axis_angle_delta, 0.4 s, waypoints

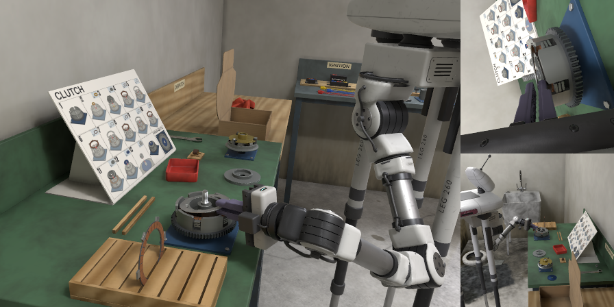R 682 70 48, 45 -88 -18, -8 16 -98, 6. Base. Camera 954 712 424, -38 -86 -35, -92 38 6

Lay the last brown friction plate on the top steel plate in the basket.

position: -1.1 2.3 0.4; gripper: 0.8
base: 0.0 0.0 0.0
